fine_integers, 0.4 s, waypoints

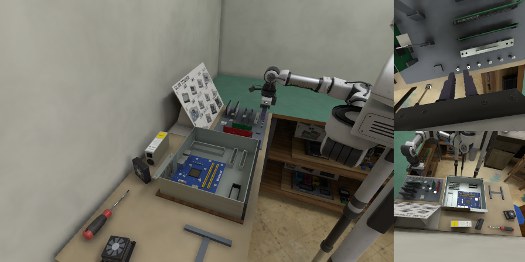R 622 -271 70, 1 0 -100, 37 -93 0, 19. Base. Camera 228 666 623, 56 -61 -56, -73 -68 0
62230,-27092,6985,30848,5923,88,1893,0,0,0

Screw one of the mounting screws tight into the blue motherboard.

61632,-26774,2478,30813,5964,102,1893,-2,-16,0
